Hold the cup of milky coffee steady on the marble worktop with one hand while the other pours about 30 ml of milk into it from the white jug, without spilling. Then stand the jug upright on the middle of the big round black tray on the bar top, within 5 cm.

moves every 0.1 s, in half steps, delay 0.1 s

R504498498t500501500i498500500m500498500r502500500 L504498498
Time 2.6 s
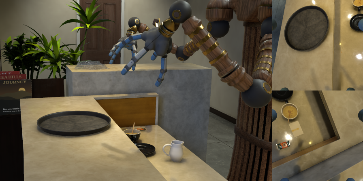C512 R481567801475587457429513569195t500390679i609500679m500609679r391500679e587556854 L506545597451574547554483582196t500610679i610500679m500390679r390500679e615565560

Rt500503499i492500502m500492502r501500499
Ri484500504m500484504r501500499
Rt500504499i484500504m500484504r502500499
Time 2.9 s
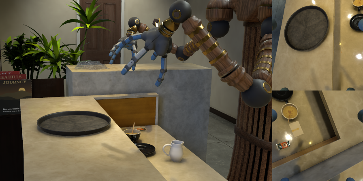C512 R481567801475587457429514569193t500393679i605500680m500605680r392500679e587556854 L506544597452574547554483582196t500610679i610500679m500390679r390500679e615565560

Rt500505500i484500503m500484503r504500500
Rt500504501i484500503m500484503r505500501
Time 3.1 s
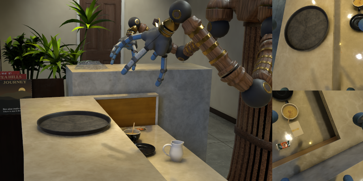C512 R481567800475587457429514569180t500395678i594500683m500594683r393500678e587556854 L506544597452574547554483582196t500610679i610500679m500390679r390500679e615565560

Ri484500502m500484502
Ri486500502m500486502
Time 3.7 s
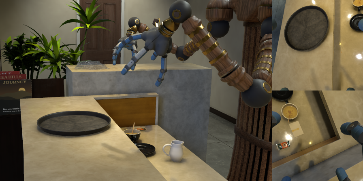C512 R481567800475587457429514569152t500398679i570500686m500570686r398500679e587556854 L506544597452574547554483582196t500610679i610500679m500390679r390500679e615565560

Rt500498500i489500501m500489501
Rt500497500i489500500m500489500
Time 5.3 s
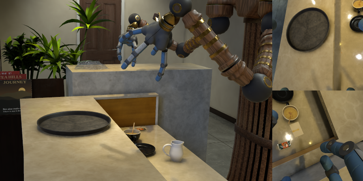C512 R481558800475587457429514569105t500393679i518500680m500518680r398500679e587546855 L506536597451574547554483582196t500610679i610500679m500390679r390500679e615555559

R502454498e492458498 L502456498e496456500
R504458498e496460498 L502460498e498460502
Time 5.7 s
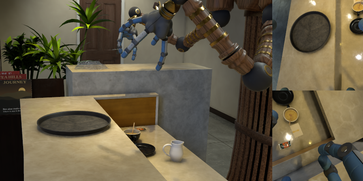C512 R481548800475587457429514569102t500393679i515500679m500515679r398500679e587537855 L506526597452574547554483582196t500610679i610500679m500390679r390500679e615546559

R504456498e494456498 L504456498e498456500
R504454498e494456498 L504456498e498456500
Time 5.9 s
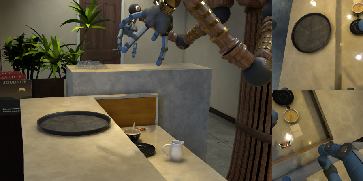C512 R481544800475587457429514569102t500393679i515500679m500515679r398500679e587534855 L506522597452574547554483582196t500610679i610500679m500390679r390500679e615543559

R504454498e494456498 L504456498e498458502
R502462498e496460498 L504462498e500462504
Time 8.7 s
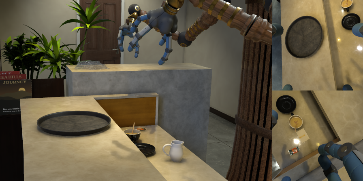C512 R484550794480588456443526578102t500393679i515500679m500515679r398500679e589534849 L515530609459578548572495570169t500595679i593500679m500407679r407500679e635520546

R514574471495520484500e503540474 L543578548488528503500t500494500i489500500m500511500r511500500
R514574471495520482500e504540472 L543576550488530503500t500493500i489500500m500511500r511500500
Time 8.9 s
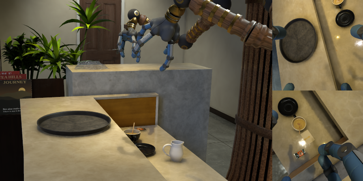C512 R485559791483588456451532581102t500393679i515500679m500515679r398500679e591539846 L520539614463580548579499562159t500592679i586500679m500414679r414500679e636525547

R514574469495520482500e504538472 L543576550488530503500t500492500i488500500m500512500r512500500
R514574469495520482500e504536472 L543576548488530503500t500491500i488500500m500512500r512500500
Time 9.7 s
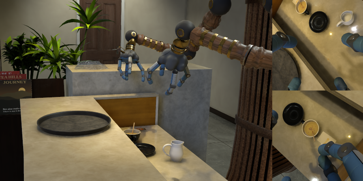C512 R490593778494588453490546588102t500393679i515500679m500515679r398500679e594555833 L538574636481586548598512518116t500571679i565500679m500435679r435500679e641538554

R511576477499520482500e498528470 L536584542492530502500t500490498i481500496m500519496r519500496
R509576478499520482500e498526468 L534584538494532502500t500497500i501500500m500499500r499500500
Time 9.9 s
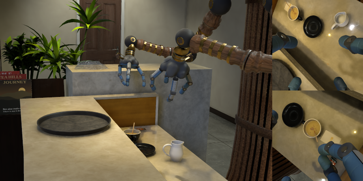C512 R491602775497588453501547588102t500393679i515500679m500515679r398500679e594558829 L542584642485587547599514506110t500567679i562500679m500438679r438500679e640541556

R509578480499520482500e496524468 L532586536494532504500i505500501m500495501r495500501
R509578480499520482500e496522470 L530590534494532504500
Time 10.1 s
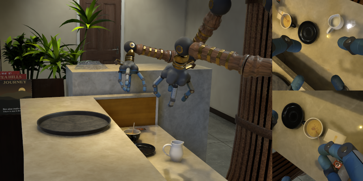C512 R492611773500588452511547587102t500393679i515500679m500515679r398500679e594561826 L545593646490588547599515493099t500563678i556500678m500444678r444500678e640543558

R509578480501522482500e494520470 L528590532496532504500
R509578482501522482500e490518469 L526590532496530504500
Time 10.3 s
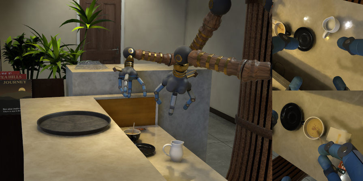C512 R492618772502588452519547586102t500393679i515500679m500515679r398500679e594562824 L548601649494589546597516484106t500564679i562500679m500438679r438500679e639544559

R509578482501520482500e488516469 L526590532496530504500
R507574484501518484500e484514471 L526590532498532502500
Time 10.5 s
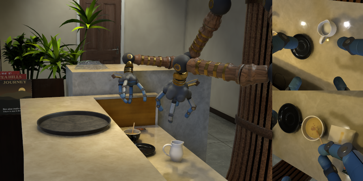C512 R493627770504587452530545584102t500393679i515500679m500515679r398500679e593564821 L550612652498589545594517472107t500564679i563500679m500437679r437500679e638546561

R507572484501518484500e483512473 L526588530498530502500
R507564486503518486500e483510475 L525582527498528504500
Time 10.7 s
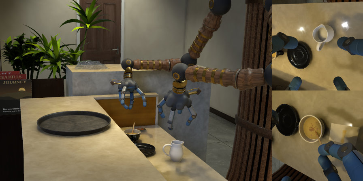C512 R494635768507587451539543582102t500393679i515500679m500515679r398500679e592566818 L553622656503589545590517460107t500564679i563500679m500437679r437500679e635548563

R507556488503516486500e483506479 L523572523500526504500
R507546490503512490500 L519558519500520502500
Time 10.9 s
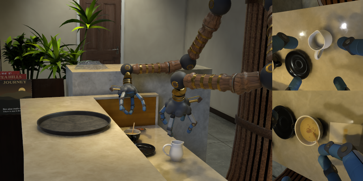C512 R494643766509587451547540579102t500393679i515500679m500515679r398500679e591567815 L556632659507590543585518450107t500564679i563500679m500437679r437500679e633550566

R506536492502510492500 L515544515500516500500
R504518494 L510524509
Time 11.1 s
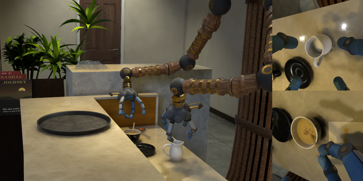C512 R494649765511587451552537577102t500393679i515500679m500515679r398500679e589568813 L558639661510590543580518443107t500564679i563500679m500437679r437500679e631552568

L504508500500502502500
hold
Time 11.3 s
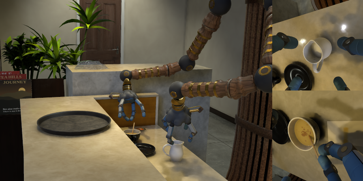C512 R495652765511587451555535576102t500393679i515500679m500515679r398500679e588568812 L559642662512590543578518440107t500564679i563500679m500437679r437500679e630552570

hold
hold
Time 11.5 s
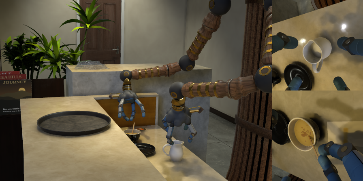C512 R495651765511587451555535576102t500393679i515500679m500515679r398500679e589568812 L559642662511590543578519440107t500564679i563500679m500437679r437500679e630552569

hold
R500498500 L502496500
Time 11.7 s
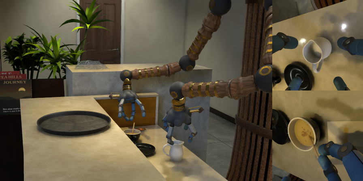C512 R495651765511587451555535576102t500393679i515500679m500515679r398500679e589568812 L559642662511590543578519440107t500564679i563500679m500437679r437500679e630552569

L504496498
L504498498
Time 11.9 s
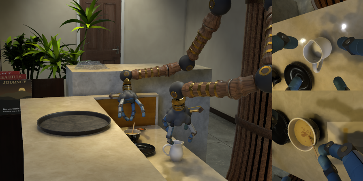C512 R494651765511587452555535576102t500393679i515500679m500515679r398500679e588568812 L559642662511590543578519440107t500564679i563500679m500437679r437500679e630552569

hold
hold
R502514494t500499499 L500518506500498500500
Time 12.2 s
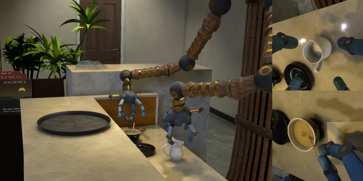C512 R494651765511587452555535576102t500393679i515500679m500515679r398500679e588568812 L559642662511590543578519440107t500564679i563500679m500437679r437500679e630552569

R503532488 L495538514
R503546482 L493550520500498500500
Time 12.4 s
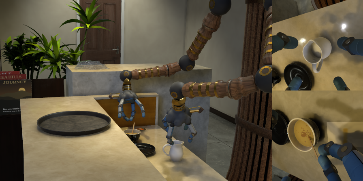C512 R494654764511587451555535576103t500393679i515500679m500515679r398500679e587569810 L559645663511590543578519441107t500564679i563500679m500437679r437500679e630554572

R501550482500500500500 L493556522500496500500
R503552480e479500483 L499558524500496500500e488522533
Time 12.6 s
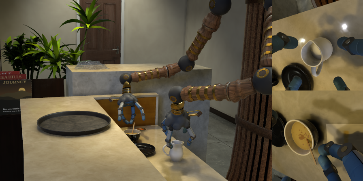C512 R494659762512587451555535576103t500392678i515500679m500515679r398500679e586569808 L557651666511590543579519441107t500564679i563500679m500437679r437500679e629557575

R505548482 L503558522500496500500e490520532
R507542484 L505552520500496502500
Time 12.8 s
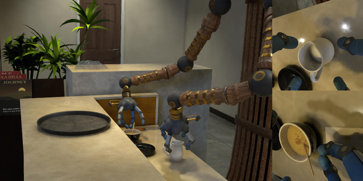C512 R494665760512586451555535576103t500392678i515500679m500515679r398500679e584569806 L557657668511590543580518442107t500564679i563500679m500437679r437500679e627560579

R507536484 L507544518
R505526488 L507534514498498502500
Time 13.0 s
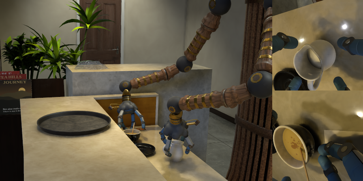C512 R495669759512586451555535576103t500392678i515500679m500515679r398500679e583569805 L557662670510590543580518443107t500564679i563500679m500437679r437500679e628561581

R505520490 L505526510
R504512494 L504514504500498500500
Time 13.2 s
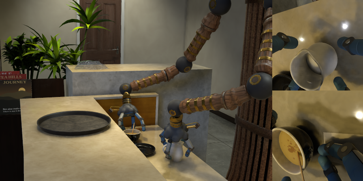C512 R495673757512586451555535576103t500392678i515500679m500515679r398500679e582570803 L558666672510590543580518444107t500564679i563500679m500437679r437500679e627563583

hold
hold
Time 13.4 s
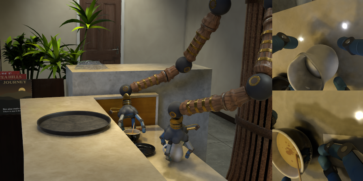C512 R495674757512587451555535576103t500392678i515500679m500515679r398500679e582570802 L558668673509590543581518444107t500564679i563500679m500437679r437500679e627563584

hold
Lt500497500i497500500m500503500r503500500
Lt500495500i495500500m500505500r505500500
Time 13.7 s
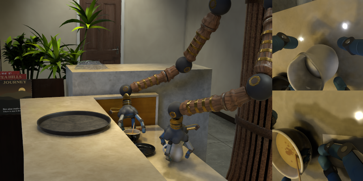C512 R495674757511587451555535576103t500392678i515500679m500515679r398500679e582570803 L558668673509590543581518444107t500564679i563500679m500437679r437500679e628563584

Lt500495500i495500500m500505500r505500500
Lt500495500i495500500m500505500r505500500
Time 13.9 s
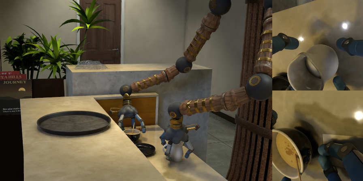C512 R495674757511587451555535576103t500392678i515500679m500515679r398500679e582570803 L558668673509590543581518444100t500560679i560500679m500440679r440500679e628563584

Lt500495500i495500500m500505500r505500500
Lt500495500i495500500m500505500r505500500
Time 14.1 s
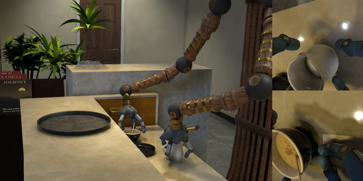C512 R495674757511587451555535576103t500392678i515500679m500515679r398500679e582570802 L558668673509590543581518444096t500558679i558500679m500442679r442500679e628563584

Lt500495500i495500500m500505500r505500500
Lt500495500i495500500m500505500r505500500
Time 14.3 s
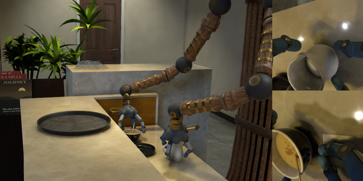C512 R495674757511587451555535576103t500392678i515500679m500515679r398500679e582570803 L558668673509590543581518444090t500554679i555500679m500445679r445500679e628563584

Lt500495500i495500500m500505500r505500500
Lt500495500i495500500m500505500r505500500
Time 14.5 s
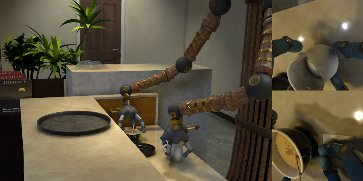C512 R495674757511587451555535576103t500392678i515500679m500515679r398500679e582570803 L558668673509590543581518444084t500551679i552500679m500448679r448500679e628563584

Lt500495500i495500500m500505500r505500500
Lt500495500i495500500m500505500r505500500
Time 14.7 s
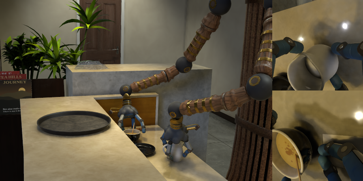C512 R495674757511587451555535576103t500392678i515500679m500515679r398500679e582570803 L558668673509590543581518444078t500548679i549500679m500451679r451500679e628563584

Lt500499500i495500500m500505500r505500500
Lt500501500i495500500m500505500r500500499
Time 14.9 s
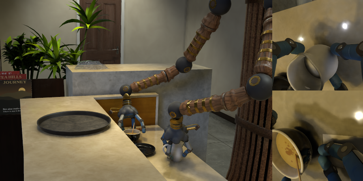C512 R495674757511587451555535576103t500392678i515500679m500515679r398500679e582570803 L558668673509590543581518444073t500547679i546500679m500454679r453499679e628563584

Li495500500m500505500
Li499500500m500505500
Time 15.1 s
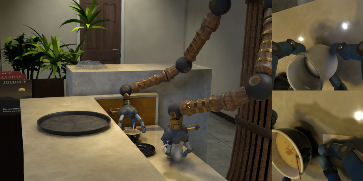C512 R495674757511587451555535576103t500392678i515500679m500515679r398500679e582570803 L558668673509590543581518444072t500548679i545500679m500456679r452499679e628563584

Lt500495498i495500498m500505498r506500498
Lt500487496i484500494m500515494r517500495
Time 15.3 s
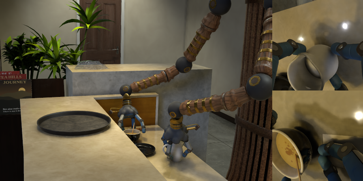C512 R495674757511587451555535576103t500392678i515500679m500515679r398500679e582570803 L558668673509590543581518444071t500548679i544500679m500458679r451500679e628563584

Lt500480492i473499488m500525488r528500490
Lt500479492i470499487m500529487r530500488
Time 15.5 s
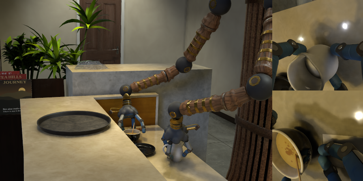C512 R495674757511587451555535576103t500392678i515500679m500515679r398500679e582570803 L558668673509590543581518444068t500546679i543501679m500459678r453499678e628563584

hold
Lm501528487r529501488
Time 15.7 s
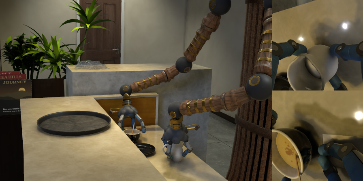C512 R495674757511587451555535576103t500392678i515500679m500515679r398500679e582570803 L558668673509590543581518444066t500545678i542501678m499459678r454499678e628563584

hold
hold
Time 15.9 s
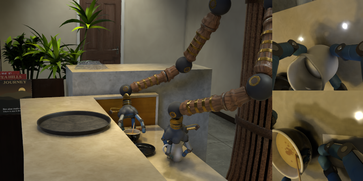C512 R495674757511587451555535576103t500392678i515500679m500515679r398500679e582570803 L558668673509590543581518444066t500545678i542501678m499459678r454499678e628563584

L500474500500498502500
L498450502500496502500
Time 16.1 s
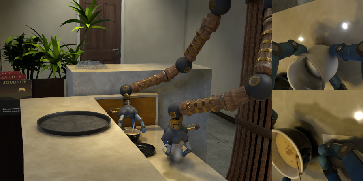C512 R495674757511587451555535576103t500392678i515500679m500515679r398500679e582570803 L558666673509590543581518445066t500545678i542501678m499459678r454499678e628563583

L485432509500492502500
L471426520500488502500
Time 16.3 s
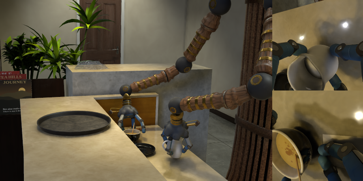C512 R495674757511587451555535576103t500392678i515500679m500515679r398500679e582570803 L557661673508590543582519446066t500545678i542501678m499459678r454499678e628562582

L450438537500484504500
L431460548500480508500
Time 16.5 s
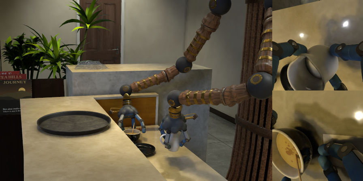C512 R495674757511587451555535576103t500392678i515500679m500515679r398500679e582570803 L552653676504590543585519451066t500545678i542501678m499459678r454499678e627561582

L425474556498478508500e455512546
L423480556498478508500i472498488m501528488r530501488e451510549
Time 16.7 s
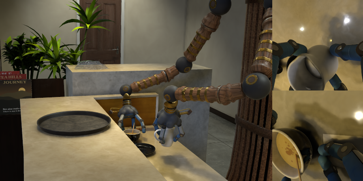C512 R495674757511587451555535576103t500392678i515500679m500515679r398500679e582570803 L544650682499591542588521457066t500545678i542501678m499459678r454499678e624563585

L423482558497478510500e451510553
L423482556497478510500e451508555
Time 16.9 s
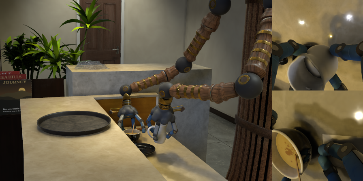C512 R495674757511587451555535576103t500392678i515500679m500515679r398500679e582570803 L535648688493591541591523464066t500545678i542501678m499459678r454499678e618564591

L423482554497478510500e449502557
L423482556497478510500e447498559
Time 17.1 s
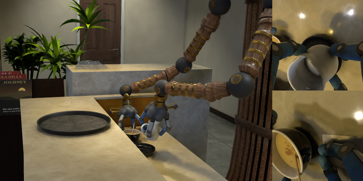C512 R495674757511587451555535576103t500392678i515500679m500515679r398500679e582570803 L523646696486591538593525473066t500545678i542501678m499459678r454499678e610564600

L423482556497478510500e443492561
L421482556495478510500e438488563
